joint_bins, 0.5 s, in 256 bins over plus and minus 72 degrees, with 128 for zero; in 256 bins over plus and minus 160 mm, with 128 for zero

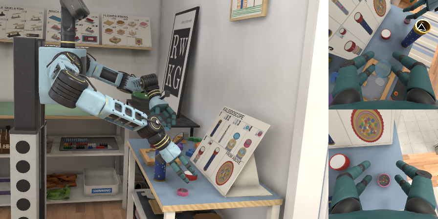R joints 47 81 -75 107 39 -33 142, 529 -393 78, 67 1 -75, 2 -100 1, 54, tips 19 -35 131, 19 35 131, -19 35 131, -19 -35 131. L joints 66 23 -75 104 -124 65 -68, 485 -82 183, 34 -50 -80, -83 -56 0, 37, tips 19 27 131, 19 -27 131, -19 -27 131, -19 27 131. Torso joints 690. Camera 280 -1559 501, 13 98 -17, 99 -12 5

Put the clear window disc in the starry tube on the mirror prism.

128 128 128 128 128 128 128 123 128 128 128 128 128 128 128 128 128 128 128 128 140 86 126 87 141 133 112 86 128 128 128 128 128 128 128 128 128 128 128 128 128
